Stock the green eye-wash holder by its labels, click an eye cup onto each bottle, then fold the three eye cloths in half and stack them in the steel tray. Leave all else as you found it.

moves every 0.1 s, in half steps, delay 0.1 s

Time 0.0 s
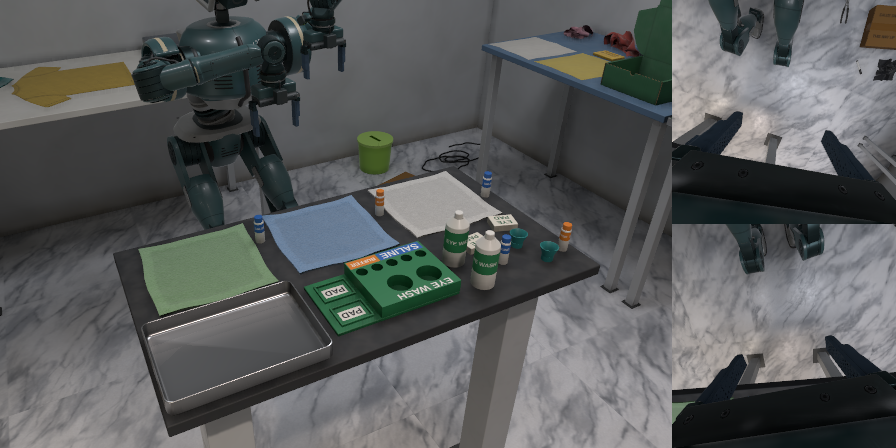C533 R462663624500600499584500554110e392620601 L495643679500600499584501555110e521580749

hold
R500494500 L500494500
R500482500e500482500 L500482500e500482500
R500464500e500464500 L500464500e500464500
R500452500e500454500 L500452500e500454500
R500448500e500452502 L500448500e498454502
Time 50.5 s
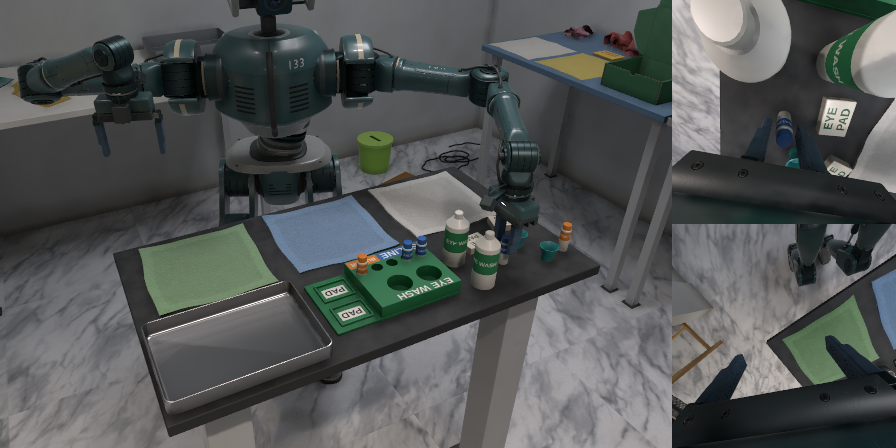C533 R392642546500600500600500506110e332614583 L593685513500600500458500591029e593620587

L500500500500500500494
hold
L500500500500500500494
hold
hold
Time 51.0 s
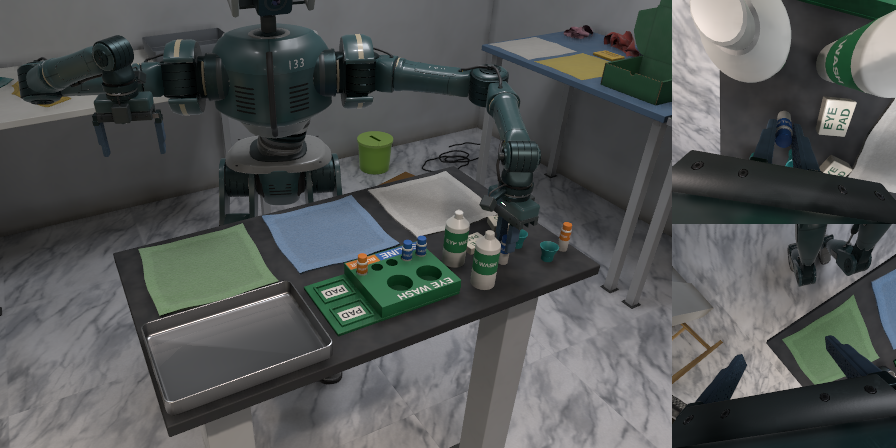C533 R392642546500600500600500506110e332614583 L593685513500600500458500591021e593620587

hold
L500484500
L500464500e500484502
L500442500
L500430500
L500424500
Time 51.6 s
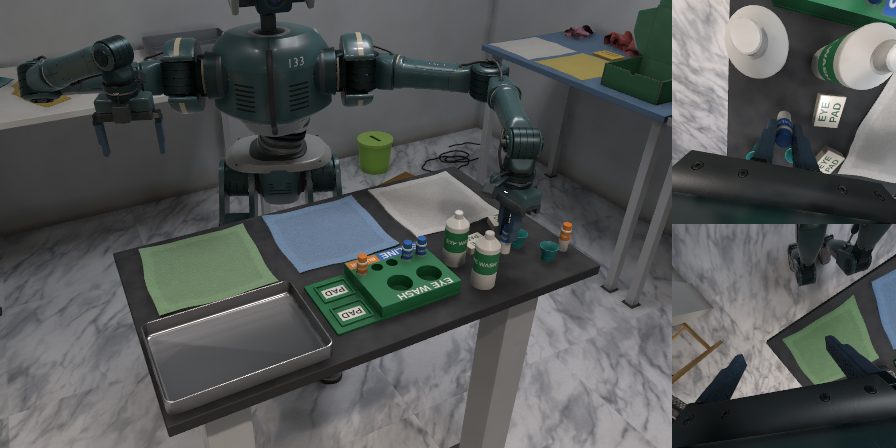C533 R392642546500600500600500506110e332613583 L593676513500600500458500591021e593617588

L500422500
L500422500
L496424498
L478434496
L457448492
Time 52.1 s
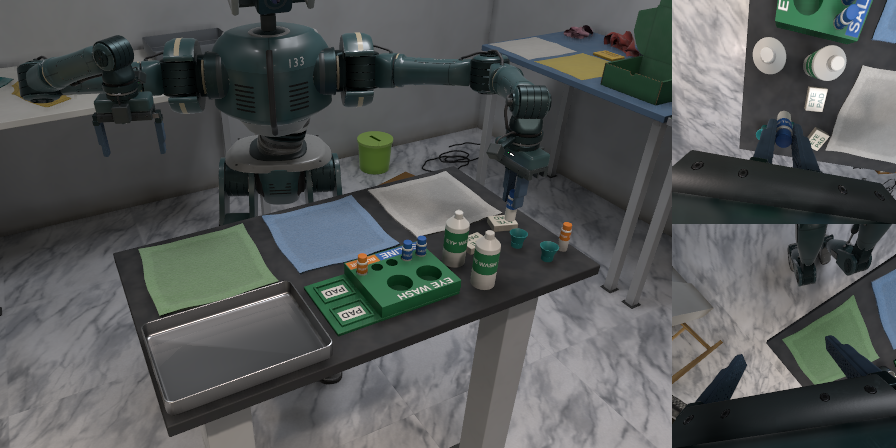C533 R392642546500600500600500506110e332613583 L592655513500600500458500591021e592613587

L439470490
L429490489e490488483
L424500487e488488479
L424500487
L422500487
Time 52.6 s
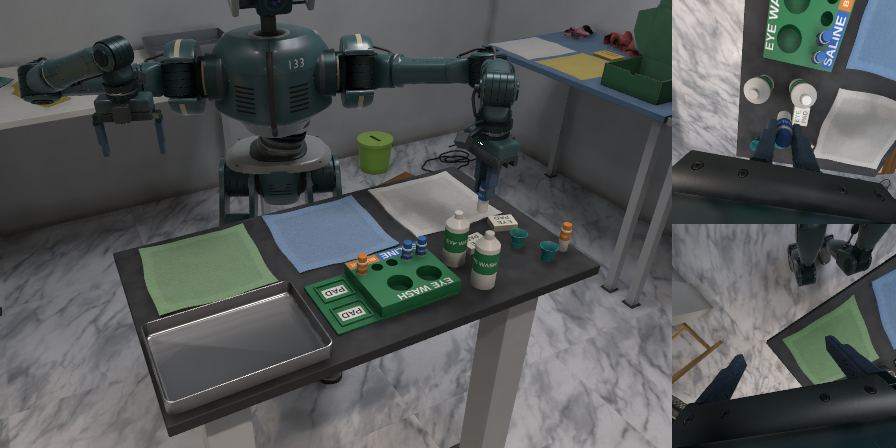C533 R392642546500600500600500506110e332614583 L575650510500600500459500591021e590609583

L424500487
L424502487500500500500
L426504487
L426514487
L428522487
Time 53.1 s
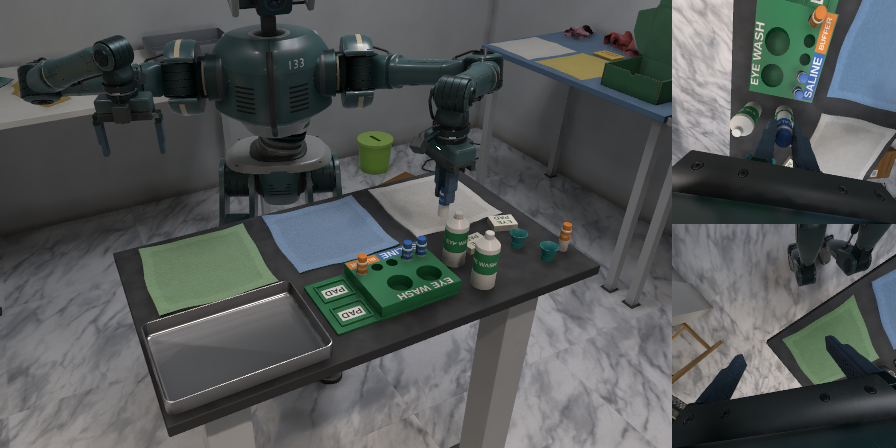C533 R392642546500600500600500506110e332614583 L554650506500600500458500591021e585608575

L430532487
L432536486e475500466
L437542488
L443546487
L459558492
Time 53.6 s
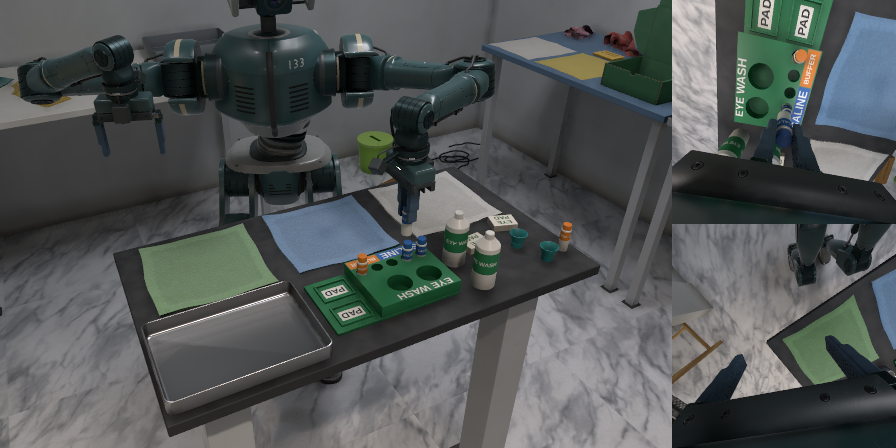C533 R392642546500600500600500506110e332614583 L536660503500600500458500591021e579609565

L478566498
L490558501
L496542502
L500522500
hold
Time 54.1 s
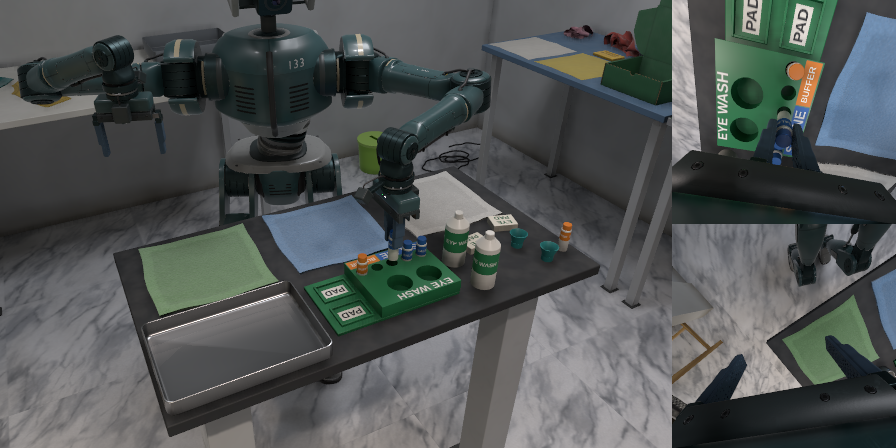C533 R392642546500600500600500506110e332614583 L531674503500600500458499591021e576614562

L500500500
L500500502500498500500
hold
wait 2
L500502498
L498506498
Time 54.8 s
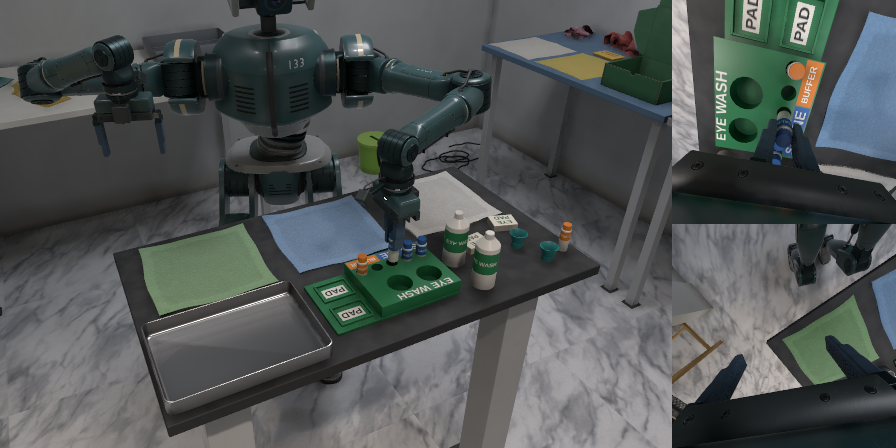C533 R392642546500600500600500506110e332614583 L531675503500600500458500591021e576615562

L498508500
L498510500
L500510500
L500510500
L500510500
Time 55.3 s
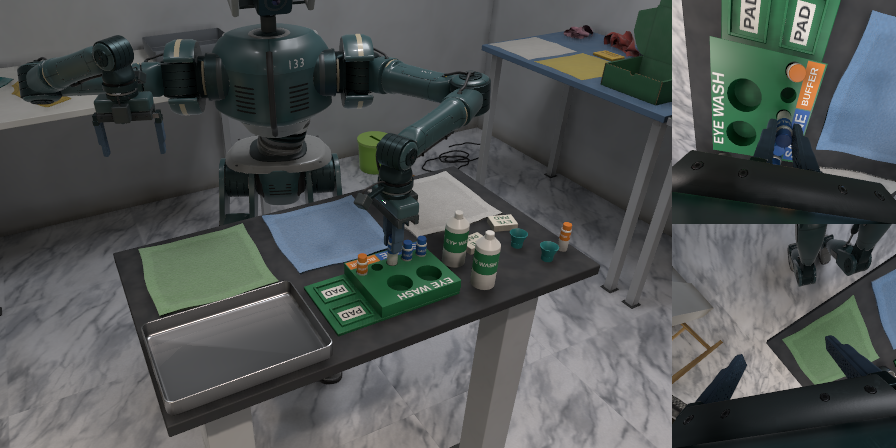C533 R392642546500600500600500506110e332614583 L531677502500600500458499591021e576616562

L500510500
L500510500
L500510500
L500508500
L500508500
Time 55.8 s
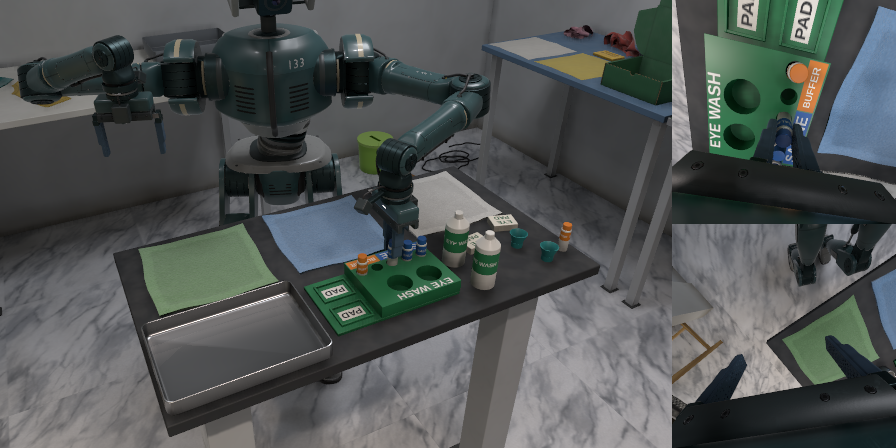C533 R392642546500600500600500506110e332614583 L531680502500600500458500591021e576617562

L500510500
L500510500
L500510500
L500510500
L500510500
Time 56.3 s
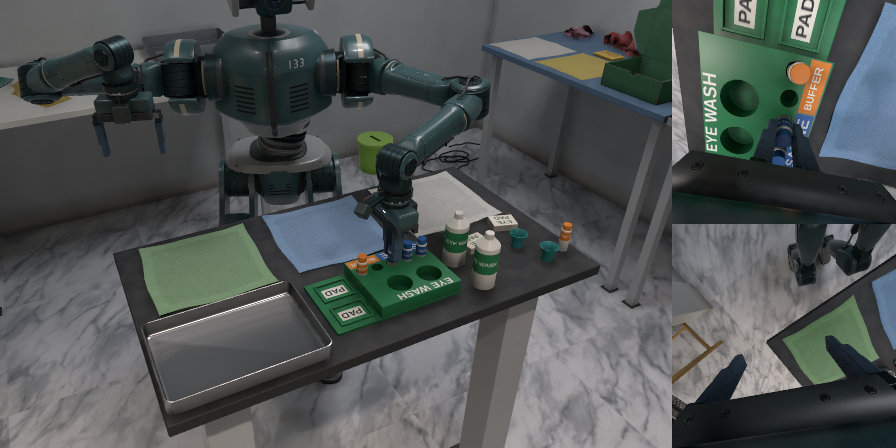C533 R392642546500600500600500506110e332614583 L531682502500600500458500591021e576618561

L500510500
L500508500
L500500500
hold
hold
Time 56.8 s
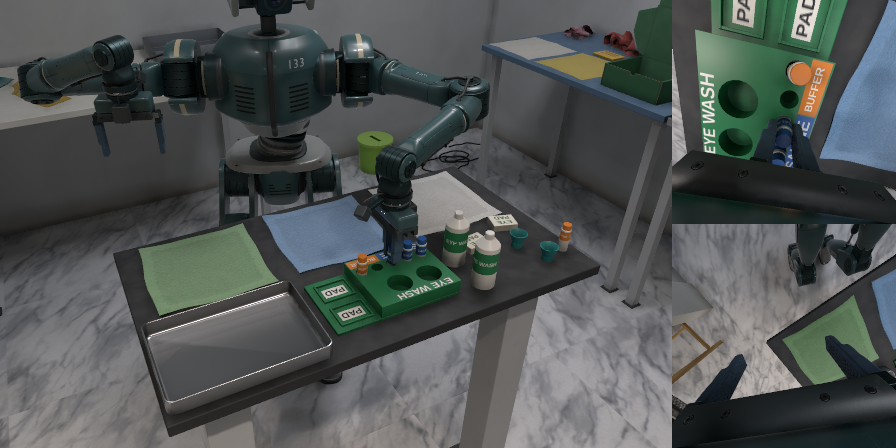C533 R392642546500600500600500506110e332614583 L531683503500600500458500591021e576618561

hold
hold
hold
L500500500500500500523
hold
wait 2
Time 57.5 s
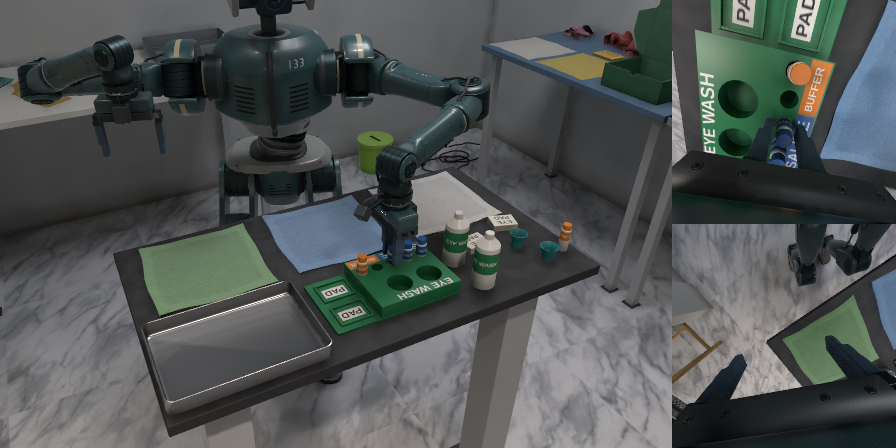C533 R392642546500600500600500506110e332614583 L531683503500600500458500591035e576619561

hold
hold
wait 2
L500484500
L500464500
L500442500
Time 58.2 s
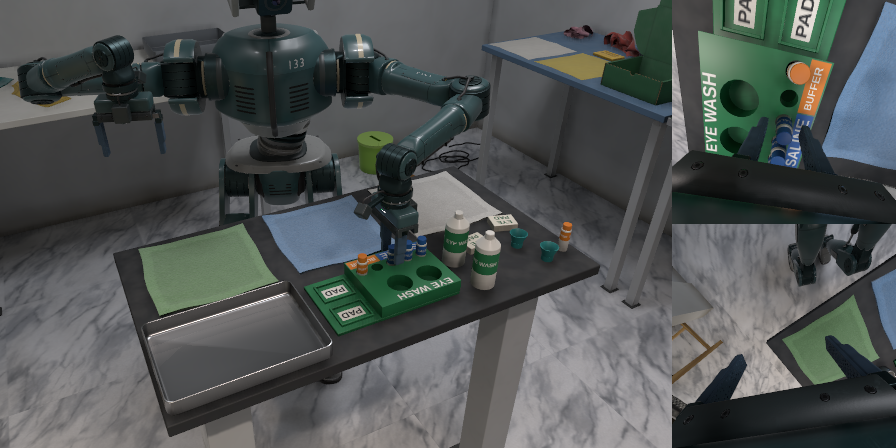C533 R392642546500600500600500506110e332614583 L531681502500600500458500591044e576618561

L504428502
L520428504
L539436508
L555452511
L566464514
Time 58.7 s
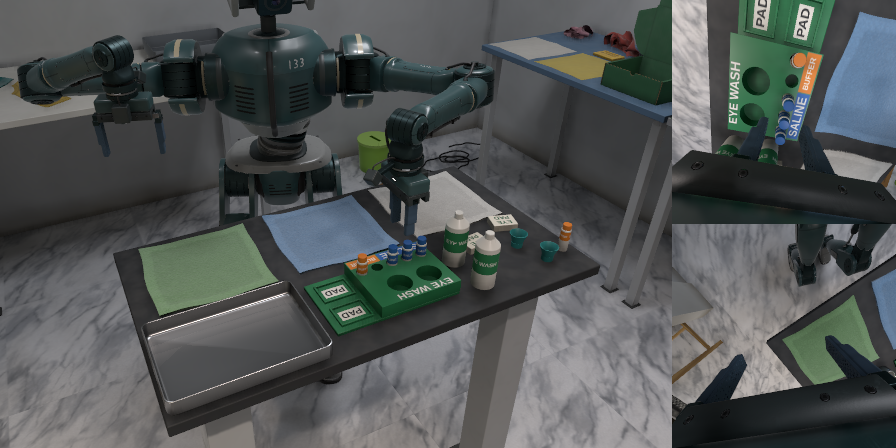C533 R392642546500600500600500506110e332614583 L537663504500600500458500591044e578612565

L574472515
L574478517
L576488517
L578494517
L578498517
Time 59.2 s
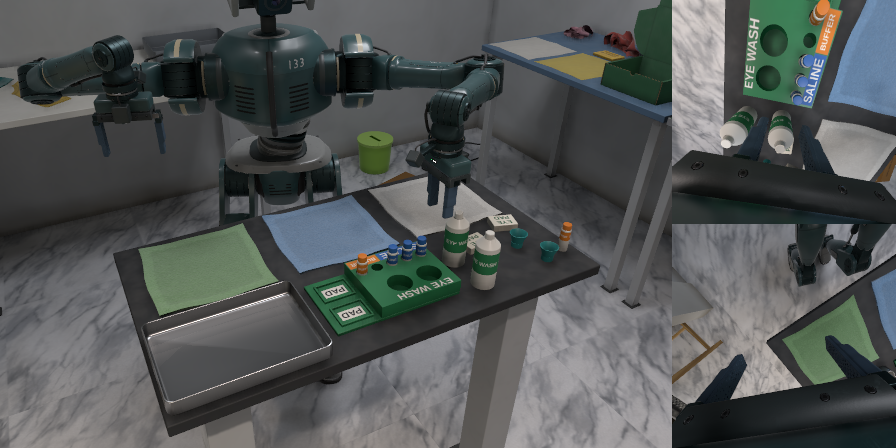C533 R392642546500600500600500506110e332614583 L557657508500600500458500591044e586611575

L576500517e520500538
L576502517e518500536
L578500517e515504533
L578500517e513504531
L578502517
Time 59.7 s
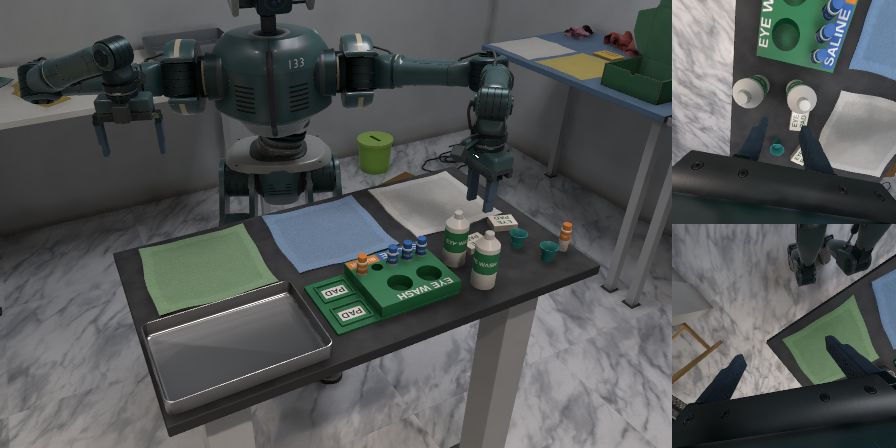C533 R392642546500600500600500506110e332614583 L578657513500600500458500591044e591612585

L578506517
L576512517
L574518517
L574522517
L574524517
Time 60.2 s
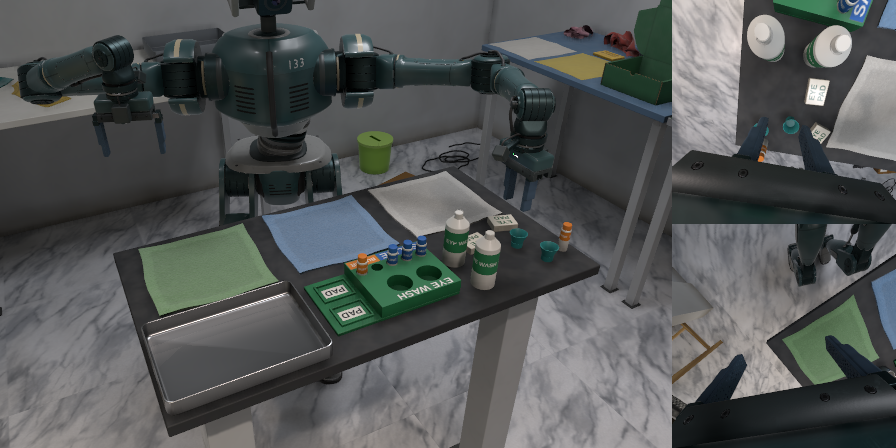C533 R392642546500600500600500506110e332614583 L599660517500600500458500591044e594614591

L574526519
L574526517
L574524517
L574524517500502500500
L570524517
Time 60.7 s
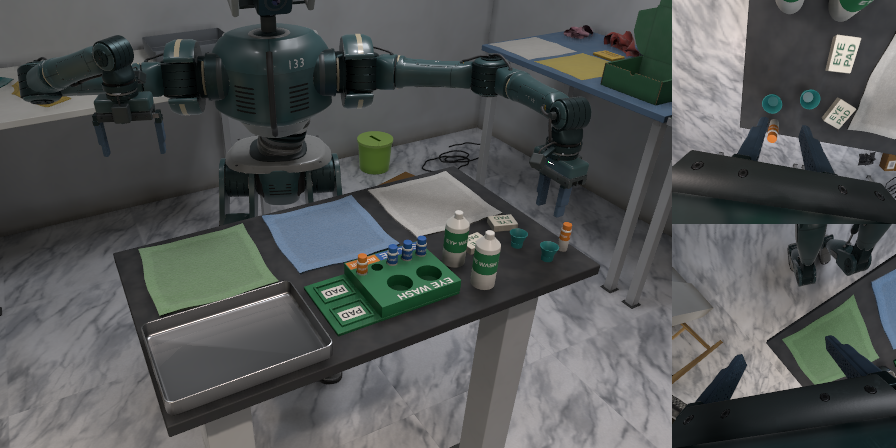C533 R392642546500600500600500506110e332614583 L619667522500600500458500591044e595616593

L558520515
L541512508
L520506504
L506502501
hold
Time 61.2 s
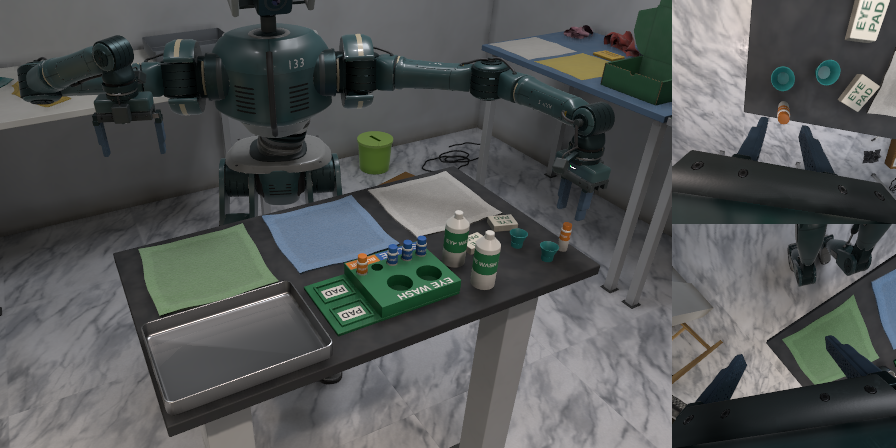C533 R392642546500600500600500506110e332614583 L630671525500600500459500591044e594617591

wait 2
L500508500
L500520500
L500532500
L500540500500498500500
L500542498
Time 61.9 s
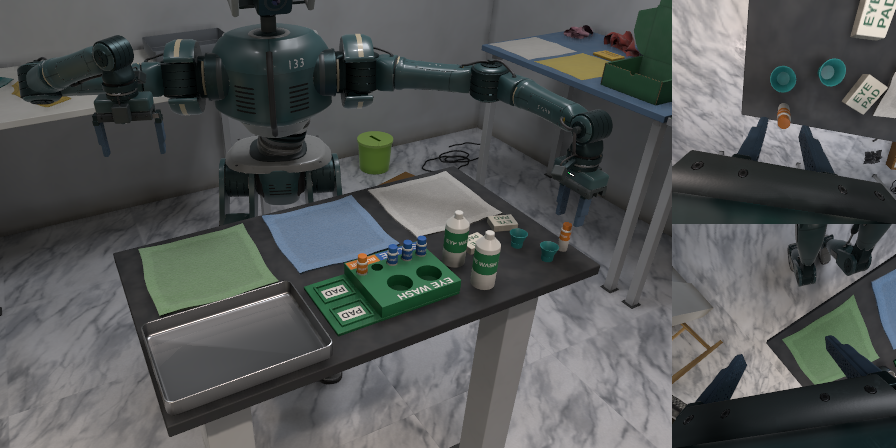C533 R392642546500600500600500506110e332614583 L630676525500600500458500591044e594618591

L500542498
L502534500
L502524500
L500512500
hold
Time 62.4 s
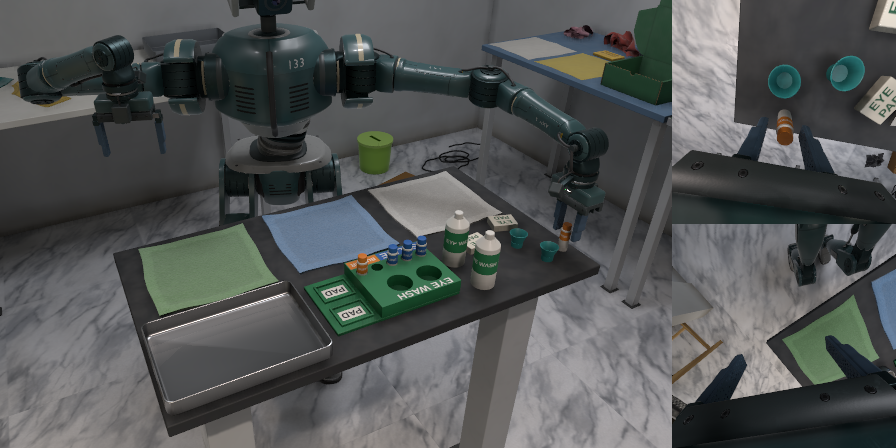C533 R392642546500600500600500506110e332614583 L631685525500600500458500591044e593621590

hold
L500500500500500500494
hold
L500500500500500500494
L500500500500500500494
L500500500500500500494
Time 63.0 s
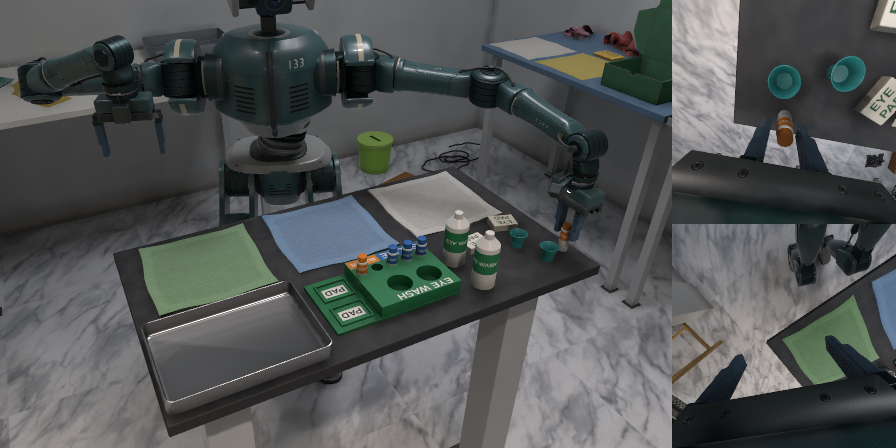C533 R392642546500600500600500506110e332614583 L631685525500600500458500591035e593622590

L500500500500500500494
L500500500500500500494
L500500500500500500494
L500500500500500500494
hold
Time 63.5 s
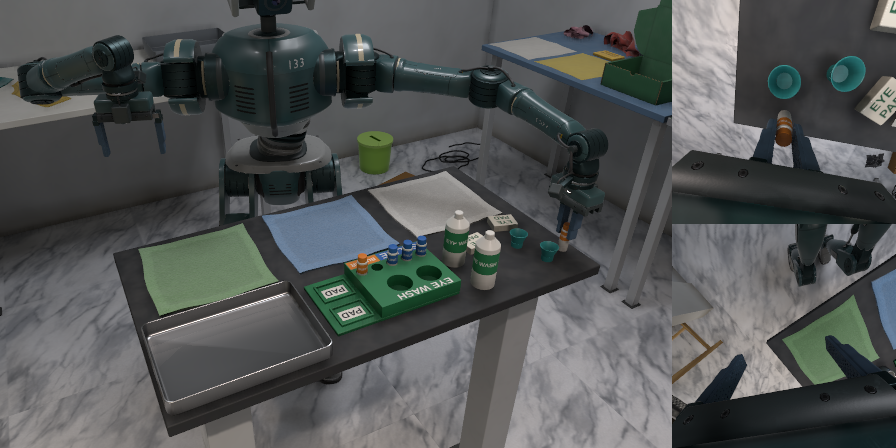C533 R392642546500600500600500506110e332614583 L631685525500600500458500591022e593622590

L500500500500500500494
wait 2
L500484500
L500464500
Re500502500 L498442500e502476504
L496430498
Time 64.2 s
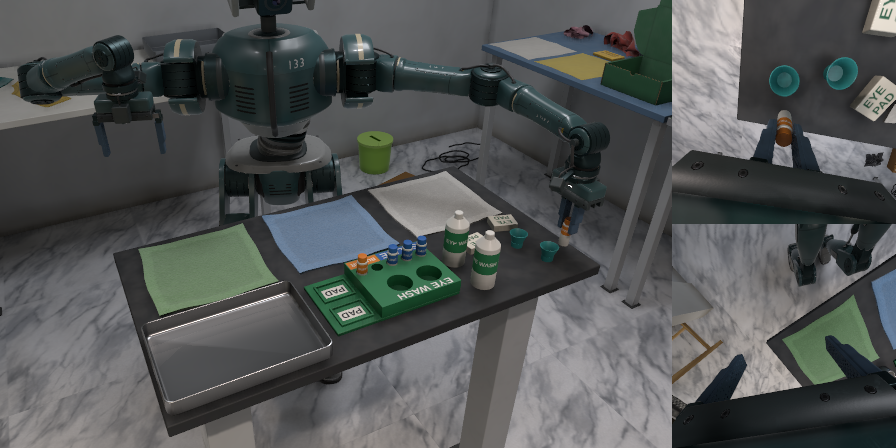C533 R392642546500600500600500506110e332614583 L631680525500600500458500591021e594621590

L482428496
L465436491
L449448489
L436460486
L430464485
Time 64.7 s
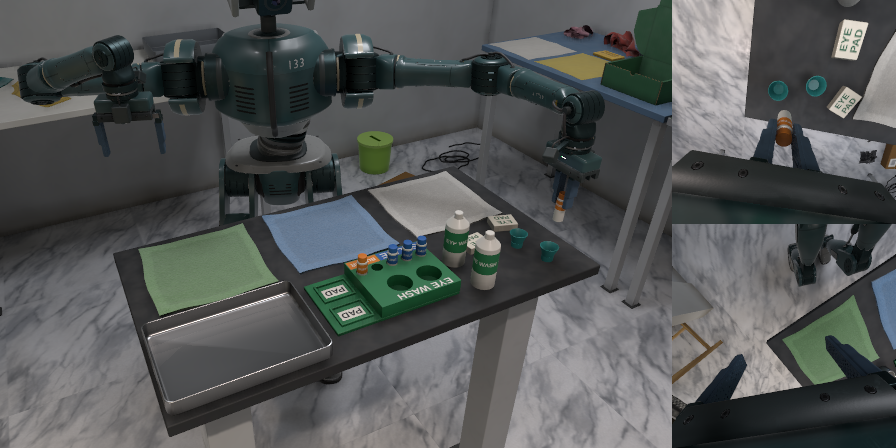C533 R392642546500600500600500506110e332614583 L622663523500600500458500591021e594615592

L430466483
L430466483
L432466482500500500500
L430468485
L428472485
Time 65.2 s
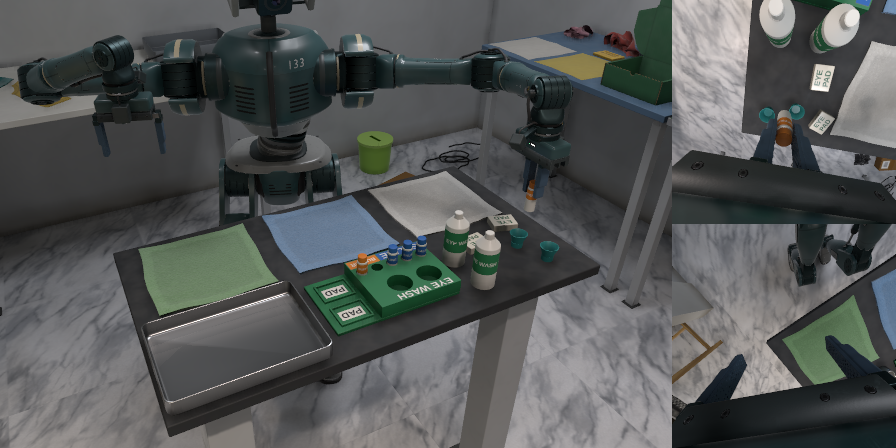C533 R392642546500600500600500506110e332614583 L603654518501600500458500591021e594613592

L428480483
L426488481e492488483
L424494481e490486479
L424498483
L424500483
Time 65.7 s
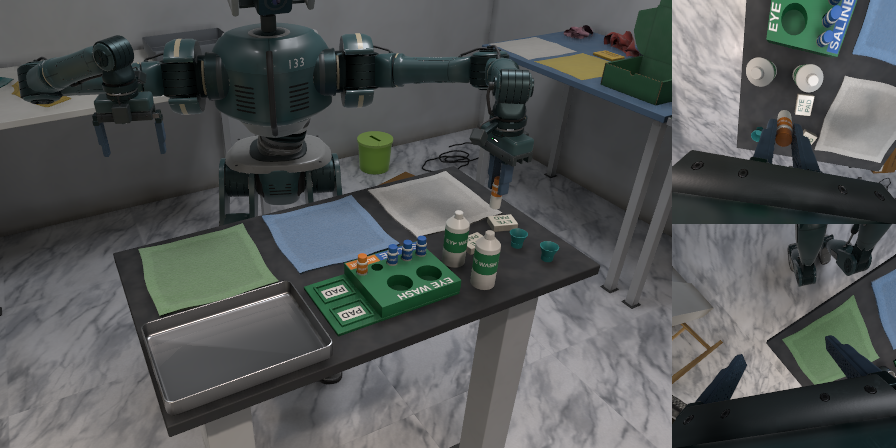C533 R392642546500600500600500506110e332614583 L583650514500600500458500591021e592610587

L424500481
L424500481
L424500481
L426502483
L424504483
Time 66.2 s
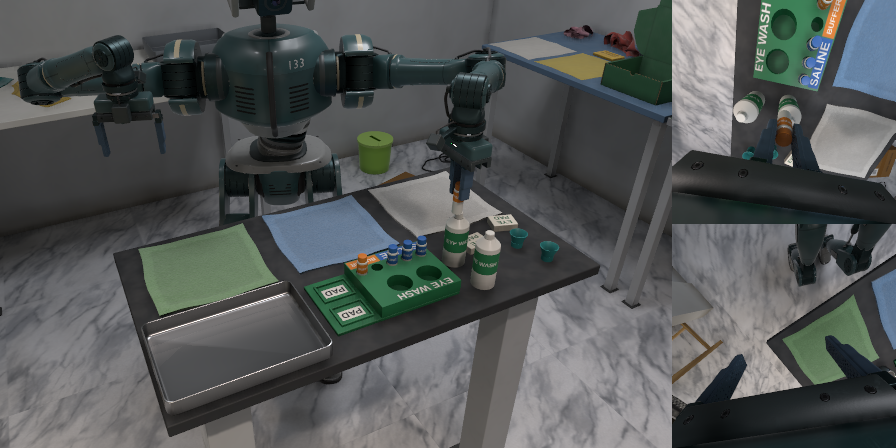C533 R392642546500600500600500506110e332614583 L562650509500600500458500591021e588609578

L424508481
L426514479e472494460
L428520479e470494461
L428522481498500500500
L428522481
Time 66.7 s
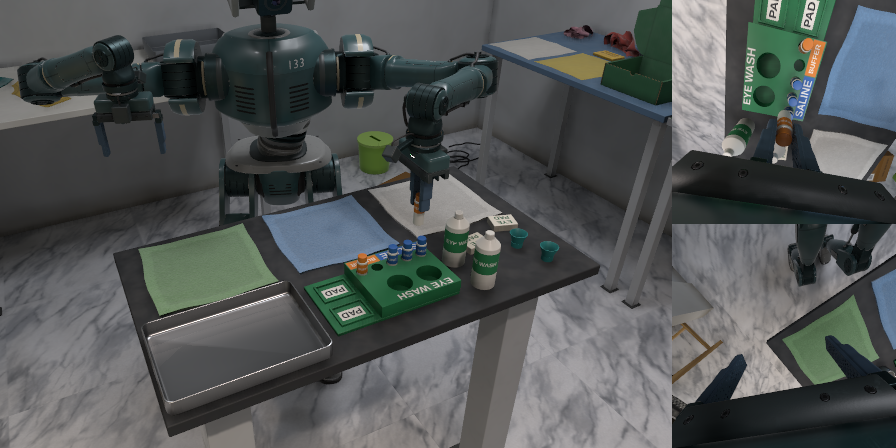C533 R392642546500600500600500506110e332614583 L542653503500600500458500591021e580608568

L430524481
L434532480
L442544483
L463560491
L484568498
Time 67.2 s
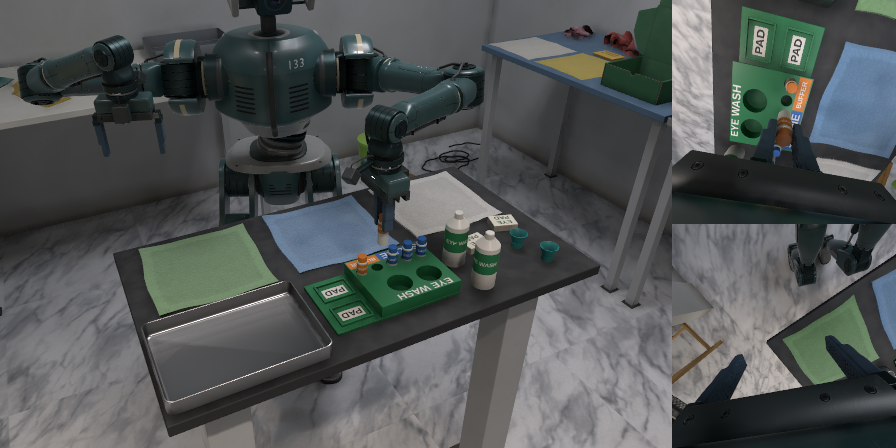C533 R392642546500600500600500506110e332614583 L524663499500600500458500591021e571610558

L496560500
L498544500
L500522502
L500506502
hold
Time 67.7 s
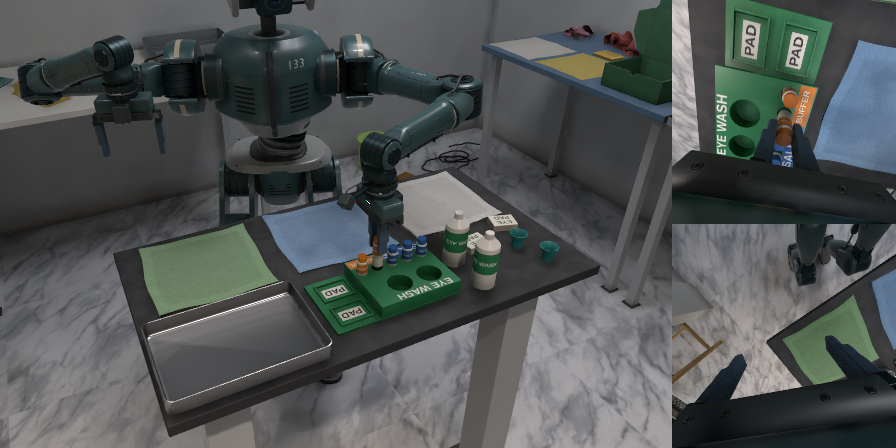C533 R392642546500600500600500506110e332614583 L523674499500600500457500590021e571616556

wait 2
L500502500
L500506498
L502510498
L502510500
L500510500
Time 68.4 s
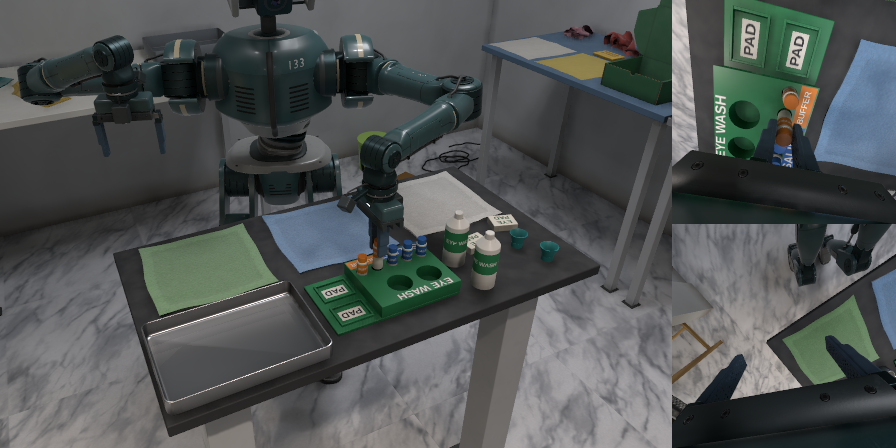C533 R392642546500600500600500506110e332614583 L523676498500600500458500591021e571616556

L500510500
L500508500
L500508500
L500510500
L500510500
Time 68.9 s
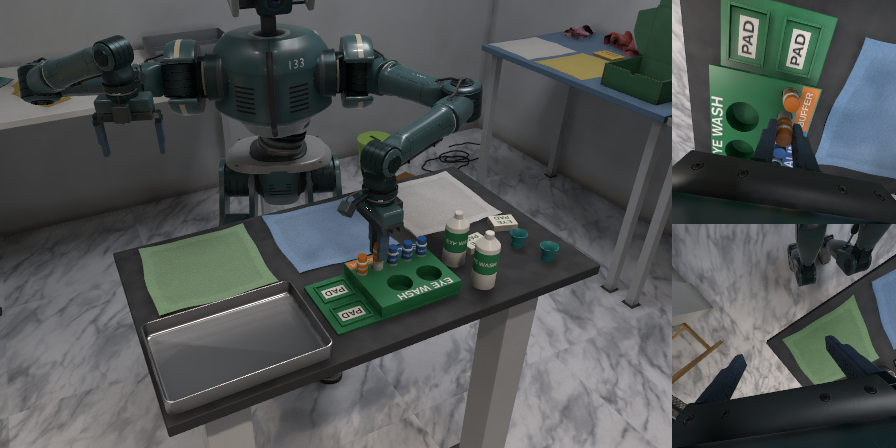C533 R392642546500600500600500506110e332614583 L523679499500600500457500590021e571617556

L500510500
L500510500
L500510500
L500510500
L500510500
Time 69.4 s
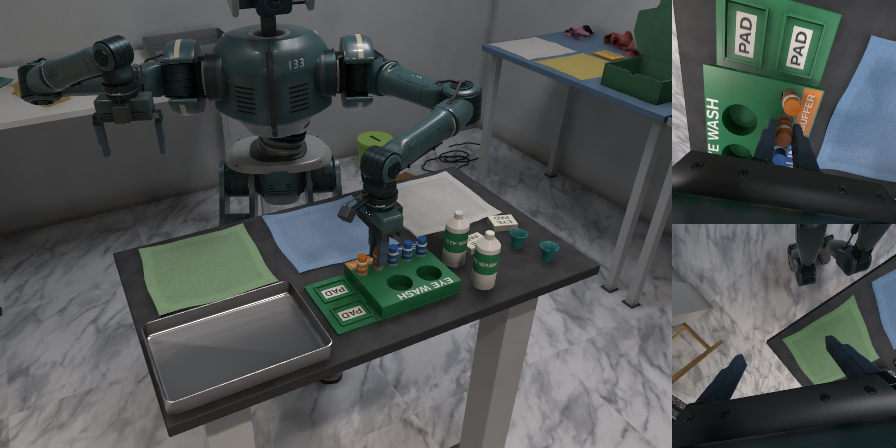C533 R392642546500600500600500506110e332614583 L523681499500600500457500590021e571619556

L500510500
L500508500
L500508500e498496500
L500510500
L500500500
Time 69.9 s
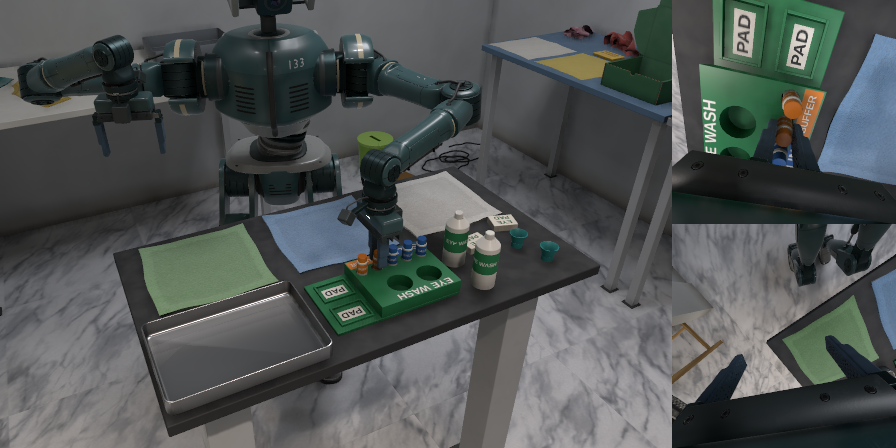C533 R392642547500600500600500506110e332614583 L523683499500600499457500590021e570619556

hold
hold
hold
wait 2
L500500500500500500523
hold
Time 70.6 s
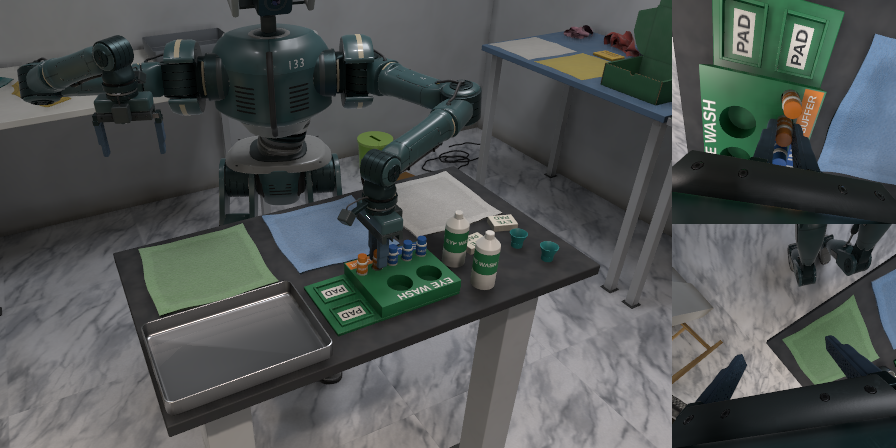C533 R392642546500600500600500506110e332614583 L523683499500600500457500590021e570619556

hold
hold
hold
hold
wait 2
L500486500
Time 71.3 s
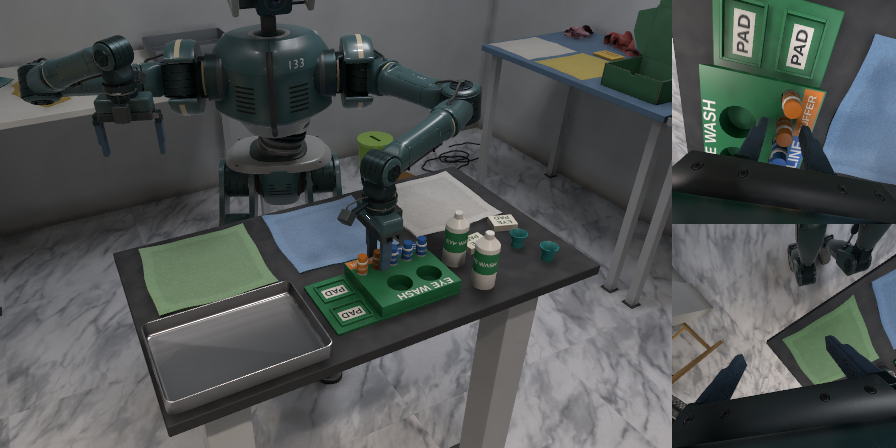C533 R392642546500600500600500506110e332614583 L523683499500600500457500590044e570619556

L500468500
L500448500
L502438502500502500530
L517436506
L533446513
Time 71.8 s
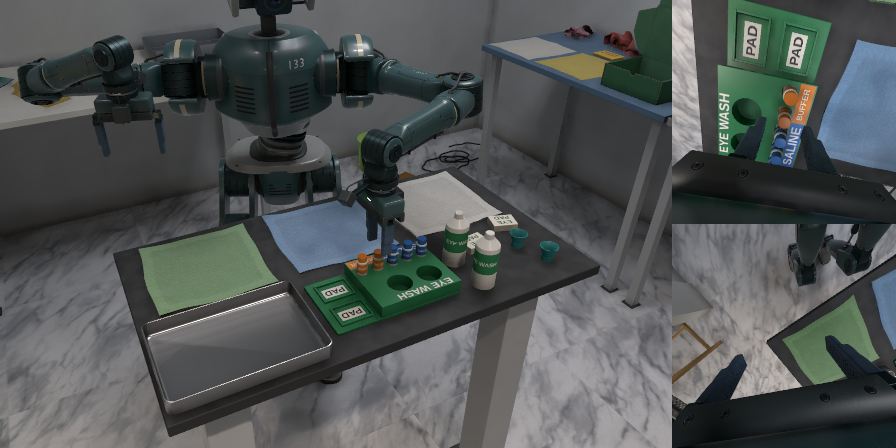C533 R392642546500600500600500506110e332614583 L524669499500600499458501591058e572613558

L548462518
L558474523
L563480524
L565482524502498500500
L565484524
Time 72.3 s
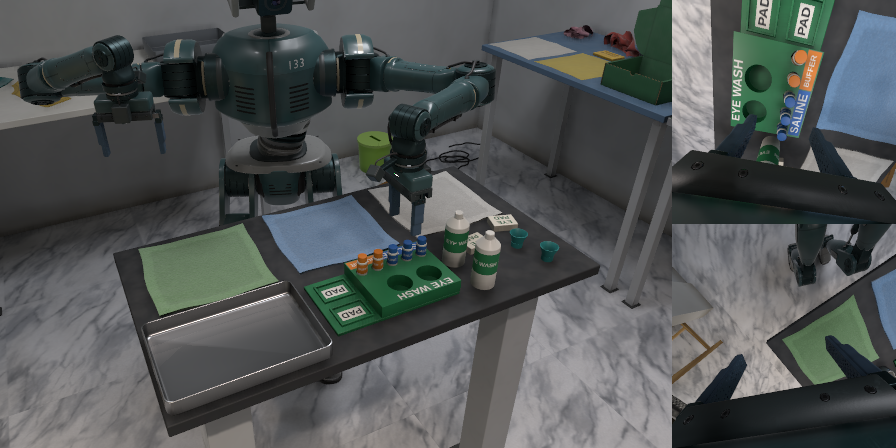C533 R392642546500600500600500506110e332614583 L538662504500600499458501591074e579611565

L565488524
L567492524
L567496524
L567500524500502500500
L562500522
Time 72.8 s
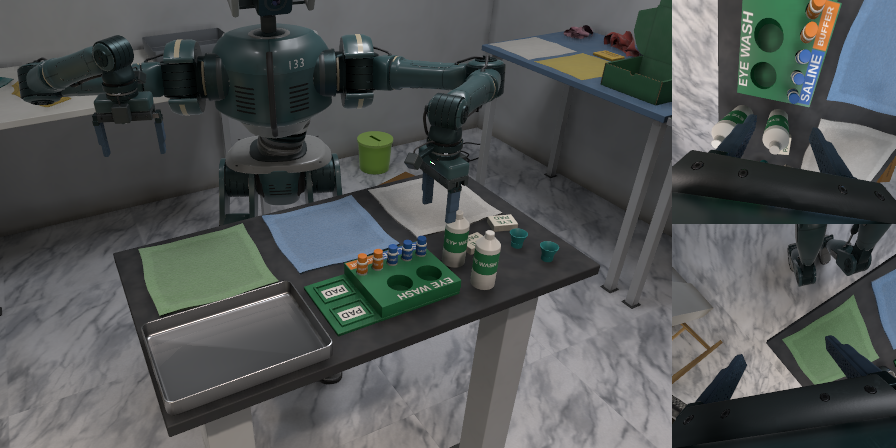C533 R392642546500600500600500506110e332614583 L556660511500600500458500591074e587612577

L552500517
L537500512
L521502506
hold
hold
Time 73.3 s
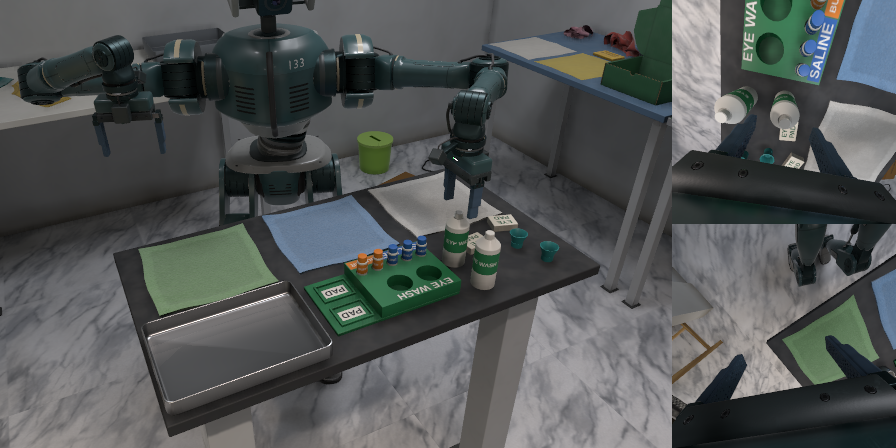C533 R392642546500600500600500506110e332614583 L567660514500600500458500591074e591614585

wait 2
L500508500
L500516500
L500528500
L500536502
L500538502502500500500
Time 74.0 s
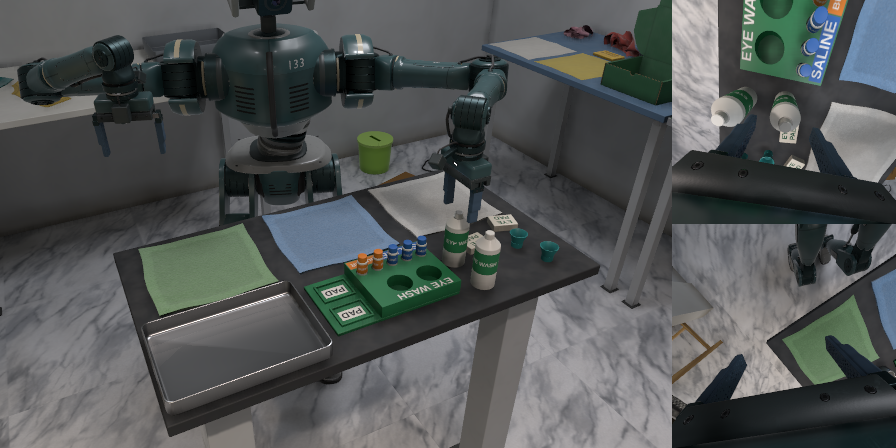C533 R392642546500600500600500506110e332614583 L566663514500600500458500591074e591615585

L500538500
L498540500
L498538500500498500500
L500530500
L500522500
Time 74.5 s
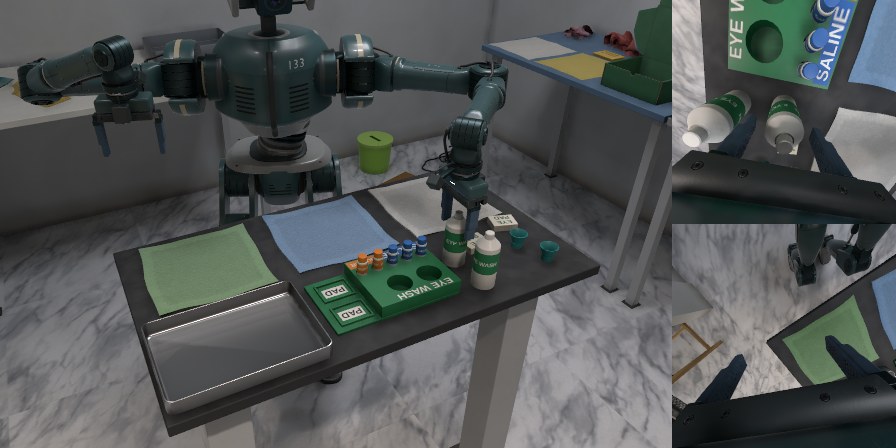C533 R392642546500600500600500506110e332614583 L566674515500600501458499591074e592618585

hold
hold
L500500500
hold
hold
L500500500500500500494
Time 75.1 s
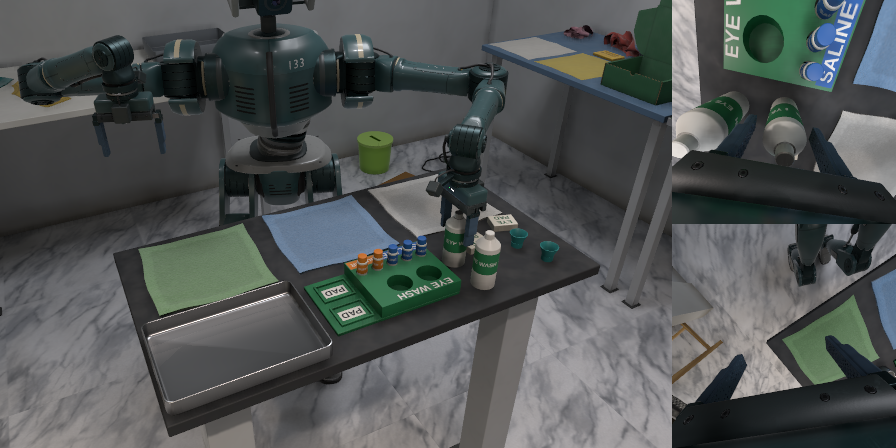C533 R392642546500600500600500506110e332614583 L566677514500600501458500591074e592619585

hold
L500500500500500500494
hold
L500500500500500500494
hold
